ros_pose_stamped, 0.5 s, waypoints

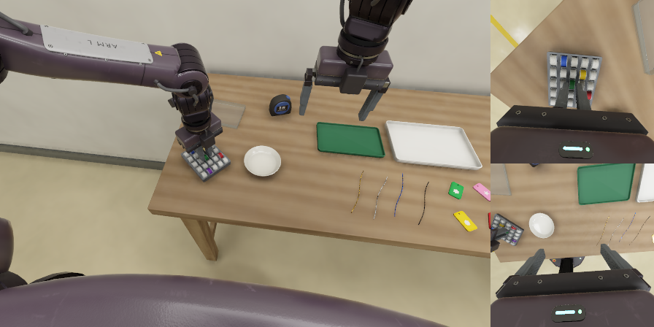R 496 -121 245, 0 0 -100, 0 -100 0, 110. L 503 178 33, 1 1 -100, 75 -66 0, 14. Camera 122 9 575, 56 7 -83, 13 -99 0
right_pose: {position: {x: 0.4958, y: -0.1207, z: 0.2446}, orientation: {x: 1.000, y: 0.000, z: 0.000, w: 0.000}}
right_gripper: {position: 0.1100}
left_pose: {position: {x: 0.5033, y: 0.1779, z: 0.0333}, orientation: {x: -0.912, y: -0.411, z: -0.005, w: 0.001}}
left_gripper: {position: 0.0140}

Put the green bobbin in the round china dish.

right_pose: {position: {x: 0.4974, y: -0.1203, z: 0.2443}, orientation: {x: 1.000, y: 0.000, z: -0.001, w: 0.001}}
left_pose: {position: {x: 0.5021, y: 0.1786, z: 0.0209}, orientation: {x: -0.912, y: -0.410, z: 0.000, w: -0.001}}
left_gripper: {position: 0.0100}
